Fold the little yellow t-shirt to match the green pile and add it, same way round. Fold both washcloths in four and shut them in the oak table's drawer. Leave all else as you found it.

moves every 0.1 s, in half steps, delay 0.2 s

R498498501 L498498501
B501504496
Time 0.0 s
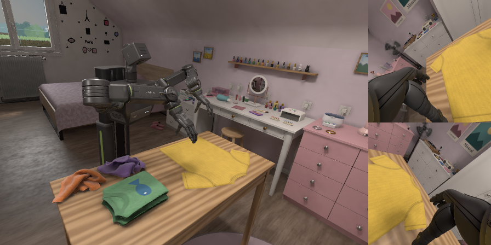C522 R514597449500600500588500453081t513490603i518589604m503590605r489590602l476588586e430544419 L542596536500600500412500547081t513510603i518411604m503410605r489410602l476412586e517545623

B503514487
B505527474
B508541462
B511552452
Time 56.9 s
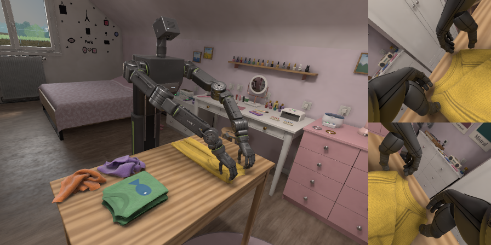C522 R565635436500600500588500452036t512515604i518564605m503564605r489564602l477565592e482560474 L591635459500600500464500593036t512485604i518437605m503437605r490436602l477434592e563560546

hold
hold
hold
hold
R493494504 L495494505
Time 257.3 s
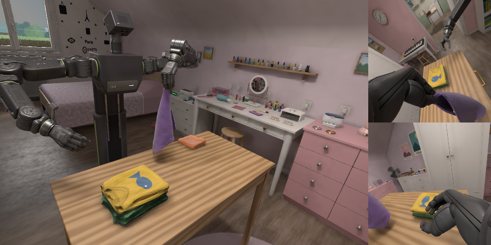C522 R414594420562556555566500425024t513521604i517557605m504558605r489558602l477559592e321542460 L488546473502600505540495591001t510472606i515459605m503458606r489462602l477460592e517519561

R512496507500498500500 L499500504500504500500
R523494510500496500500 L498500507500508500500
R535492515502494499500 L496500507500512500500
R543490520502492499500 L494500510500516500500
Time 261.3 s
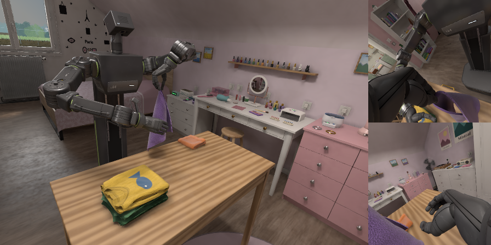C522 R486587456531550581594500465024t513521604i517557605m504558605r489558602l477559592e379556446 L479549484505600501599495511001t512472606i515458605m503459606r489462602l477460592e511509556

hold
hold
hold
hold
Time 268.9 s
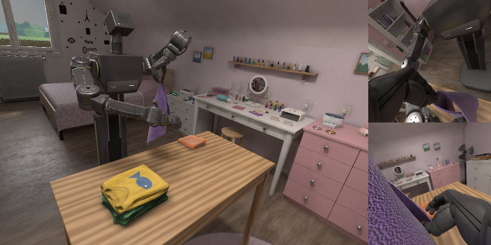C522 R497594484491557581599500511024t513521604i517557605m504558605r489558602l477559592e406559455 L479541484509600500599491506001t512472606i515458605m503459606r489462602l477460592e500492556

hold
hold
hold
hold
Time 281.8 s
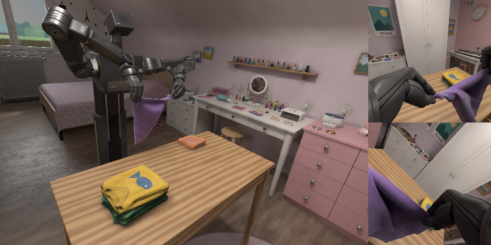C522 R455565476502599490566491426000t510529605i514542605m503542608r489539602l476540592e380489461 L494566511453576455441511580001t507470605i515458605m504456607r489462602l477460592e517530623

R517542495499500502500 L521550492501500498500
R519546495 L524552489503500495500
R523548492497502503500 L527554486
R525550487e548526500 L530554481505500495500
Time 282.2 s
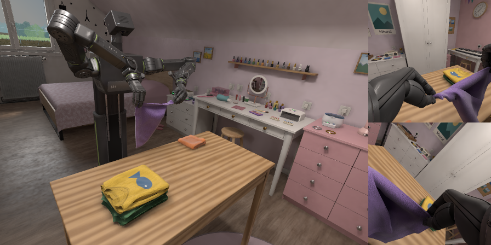C522 R458571475500599489566492426000t510529605i514542605m503542608r489539602l476540592e385492461 L498573510454577456441511580001t507470605i515458605m504456607r489462602l477460592e518531621

R529550484497500503500 L533554477507500494500
R532550479499500502500 L538554471507502494500
R534550474499500502500 L540552464507502494500
R537550467499500504500 L543552459507504494500
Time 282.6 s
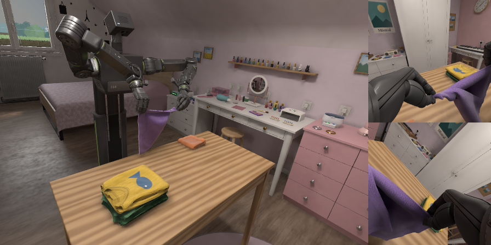C522 R462579473498599488566492425000t510529605i514542605m503542608r489539602l476540592e393496460 L503582507456579458442510581001t507470605i515458605m504456607r489462602l477460592e519532617

R540550462499500504500 L546552455509502494500
R543550459499500504500e541540497 L547554452508504492500
R542550457499500504500e538546494 L545556453508504492500
R544552457499500504500e531562485 L543558453508504492500e513508424
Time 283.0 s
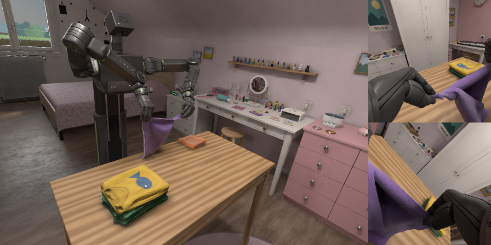C522 R468587468496599487566493425000t510529605i514542605m503542608r489539602l476540592e399502459 L510590500457582463444508582001t507470605i515458605m504456607r489462602l477460592e522532608

R542554456e527568484 L542560456508504492500e512522428
R540556458499500504500e524578481 L540562456508504492500e507534434
R537556459e521578484 L538562457508504490500e505542434
R535558462499500504500 L538562457508504490500e503538433
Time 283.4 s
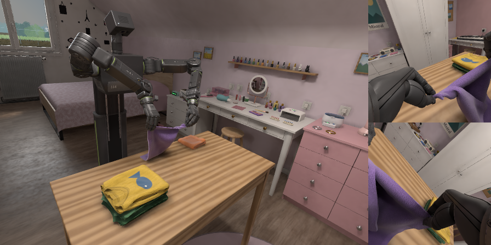C522 R476596461493599487566495425000t510529605i514542605m503542608r489539602l476540592e405510458 L517600493459585468446507584001t507471605i515458605m504456607r489462602l477460592e524532596

R533560462501500504500 L536564457510504489500e497546436
R534560464501500504500e524568498 L534562458510504491500e497548436
R534558464501500504500e520578497 L533562460510504491500e494548438
R532558464e514584496 L531560463508504492500e490546439
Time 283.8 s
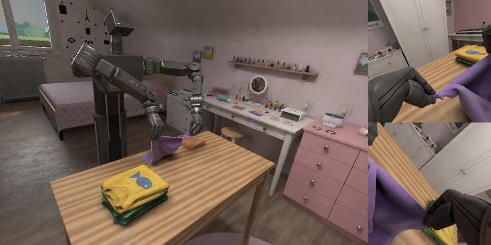C522 R482605455490599488566497425000t510529605i514542605m503542608r489539602l476540592e408521456 L524610486463589473449505586001t507471605i515459605m504456607r489462602l477460592e525538586

R532556464501500504500e515588500 L527558464508504490500
R530554465 L527556464507504488500
R530552465e513578509 L524554467509504487500
R528550466e518572514 L525550468509504487500
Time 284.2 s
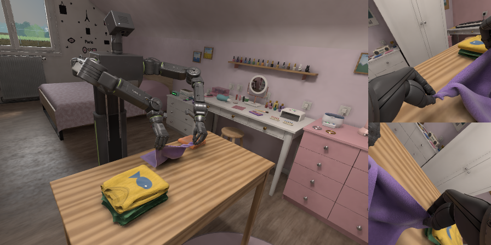C522 R487614450487599488566500425000t510529605i514542605m503542608r489539602l476540592e411533456 L529620480466592478451503587001t507471605i515459605m504456607r489462602l477460592e523545577

R528548466 L521548471510504489500
R526544466 L519544472508502490500
R525540470 L516540475508502490500
R523536471 L515536477506502492500
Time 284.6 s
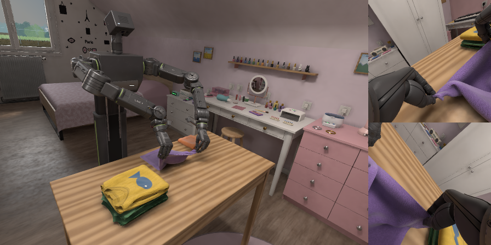C522 R492623444487598489566500425000t510529605i514542605m503542608r489539602l476540592e414544458 L533629475471594483454502589001t507471605i515459605m504456607r489462602l477460592e520552568

R520532476 L511532480506502492500
R517528479 L510528483504502493500
R511518487 L505518488
R504510493
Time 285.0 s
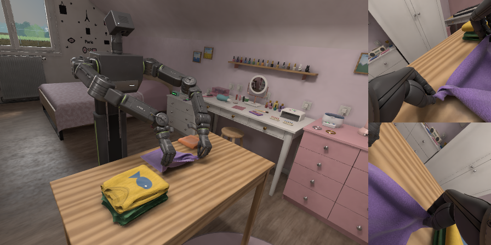C522 R496629440487598489566500425000t510529605i514542605m503542608r489539602l476540592e417550461 L536635471475596487455500589001t507471605i515459605m504456607r489462602l477460592e517558562

L498500499501500498500
hold
hold
hold
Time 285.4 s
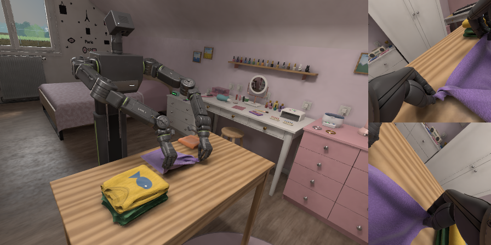C522 R497631438487598488566500425000t510529605i514542605m503542608r489539602l476540592e419553463 L537637470477597488456500590001t507471605i515459605m504456607r489462602l477460592e515561559

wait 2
L497498503
Lt506484495i502507497m499504497r500496500l499496501
Lt505497498i502495500m499493499r499485502l498487501
Lt505507500i502485501m499487500r499484500l500482501
Lt504510499i501482500m500489499r500485500
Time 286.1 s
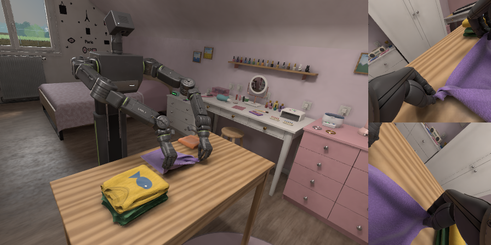C522 R497631438487598488566500425000t510529605i514542605m503542608r489539602l476540592e419553463 L537637470477597488456500590001t508471605i516459605m504455607r489460602l476458592e515561559

Lt503512500i501483499m500490499r501492499l501493499
Lt501506500i500493500m500495499r501494499l501495499
Lt500502500
hold
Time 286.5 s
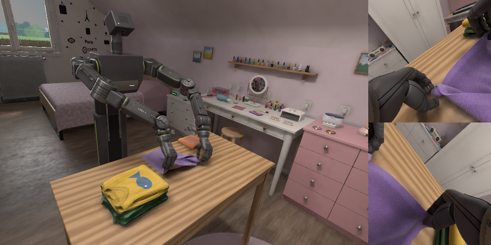C522 R497631438487598488566500425000t510529605i514542605m503542608r489539602l476540592e419553463 L537637470477597489456500590025t513480604i518441605m503443605r489443603l476442592e515561559

L499496502t500499500i500501500
Lt500499500
L501494504
L501494504
L503492505500502500500
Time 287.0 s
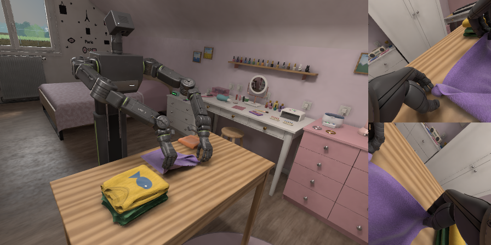C522 R497631438487598488566500425000t510529605i514542605m503542608r489539602l476540592e419553463 L537637470477597489456500590027t513480604i518441606m503441605r489441602l477439592e515561559

L506492507499506498500
L511488510501510498500
L514486513501510496500
L515484517501510496500
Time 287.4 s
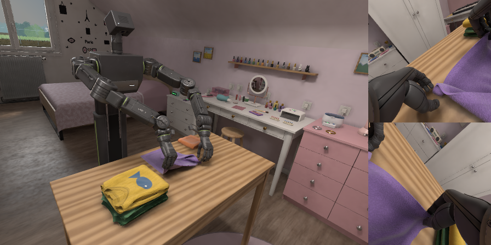C522 R497631438487598488566500425000t510529605i514542605m503542608r489539602l476540592e419553463 L538636470477597489456500590026t513480604i518441605m503441605r489441602l477439592e515561559

L513482517501512496500
L509480518500514494500
L508476521500518492500
L504472524500522492500
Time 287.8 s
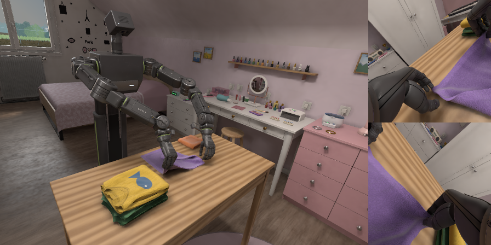C522 R497631438487598488566500425000t510529605i514542605m503542608r489539602l476540592e419553463 L541634472479597491462501592026t513480604i518441605m503441605r489441602l477439592e515561561

L502468524498524492500
L499464527498524492500
L499460527497524490500
L496456530497524490500
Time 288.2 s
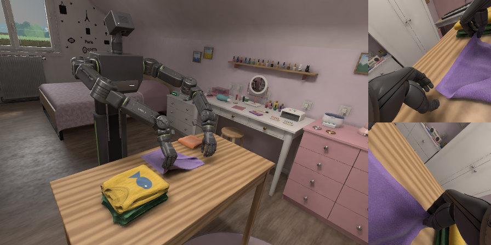C522 R497631438487598488566500425000t510529605i514542605m503542608r489539602l476540592e419553463 L543631476482598493472502596026t513480604i518441605m503441605r489441602l477439592e517560565

L496456530497522490500e515476533
L494464522498516494500
L495478514499510496500
hold
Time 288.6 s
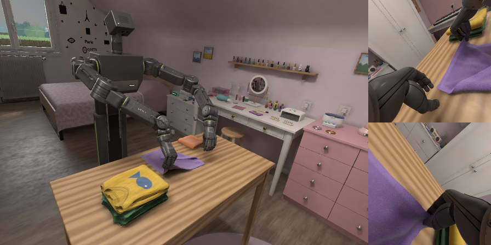C522 R497631438487598488566500425000t510529605i514542605m503542608r489539602l476540592e419553463 L543625480486599493485505599026t513480604i518441605m503441605r489441602l477439592e520557571

hold
hold
hold
hold
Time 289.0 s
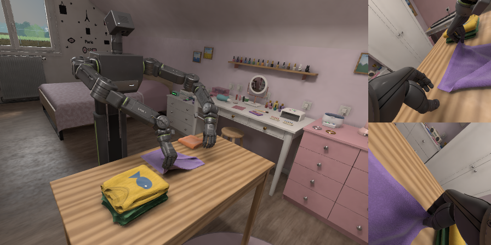C522 R497631438487598488566500425000t510529605i514542605m503542608r489539602l476540592e419553463 L543622482487599493489505599026t513480604i518441605m503441605r489441602l477439592e521555573

L496496499
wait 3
L495498497502494499500
L494498493502486499500
L493498489502478499500
L492500488501474498500
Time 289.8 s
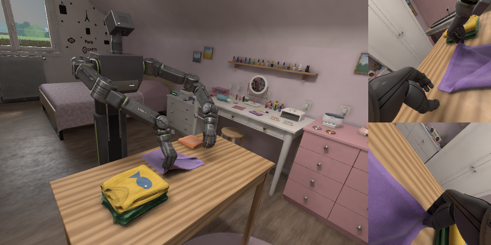C522 R497631438487598488566500425000t510529605i514542605m503542608r489539602l476540592e419553463 L543622481487599493488505599026t513480604i518441605m503441605r489441602l477439592e521555573

L494500485503470497500
L493502483503468497500
L495502481505464497500
L493506481505462497500e492468456
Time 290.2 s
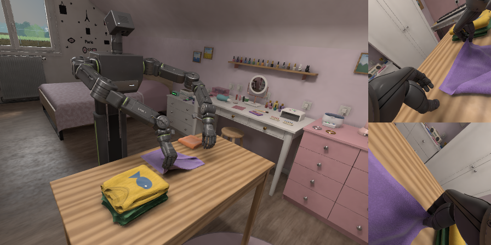C522 R497631438487598488566500425000t510529605i514542605m503542608r489539602l476540592e419553463 L542622480489599493476504597026t513480604i518441605m503441605r489441602l477439592e521552571

L493508481505458497500
L493508481505456497500
L492510479505454497500
L494512479505454495500
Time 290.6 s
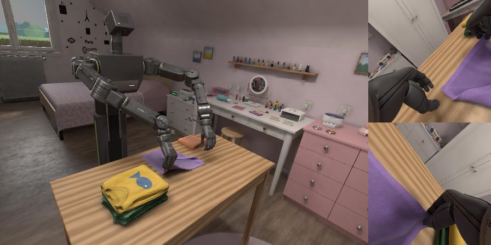C522 R497631438487598488566500425000t510529605i514542605m503542608r489539602l476540592e419553463 L542624476492599494457502590026t513480604i518441605m503441605r489441602l477439592e520547566

L494514479505452495500
L494514479505452495500
L494516479505452497500m500501500e471514446
L492518479505456497500
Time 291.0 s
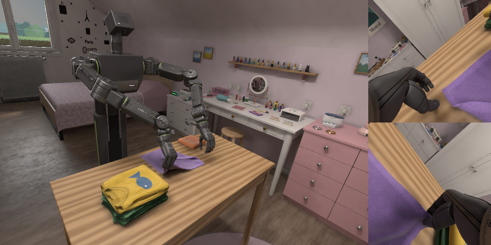C522 R497631438487598488566500425000t510529605i514542605m503542608r489539602l476540592e419553463 L542626473495600495436500577026t513480604i518441605m503441605r489441602l477439592e518547560

L493524481506462498500
L493528481506468498500
L495532481504472499500
L495536483504476501500
